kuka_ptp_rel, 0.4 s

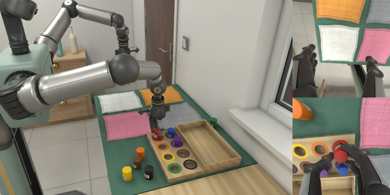R joints 107 17 -120 86 -66 18 68, 582 -105 71, 0 1 -100, 0 100 1, 32, tips 0 -26 145, 23 7 147, 0 24 146, -23 8 146. L joints -36 136 36 102 -71 32 -134, 520 356 227, 0 0 -100, 0 -100 0, 126, tips 0 76 145, 23 -74 147, 0 -74 147, -23 -74 147. Torso joints 677. Base. Camera 298 -966 721, 23 86 -46, 96 -27 -2

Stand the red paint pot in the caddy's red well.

R: PTP_REL {A1 -1.19, A2 -0.15, A3 -0.28, A4 -0.49, A5 0.65, A6 -0.87, A7 -0.17}
R: GRIP(17.2)
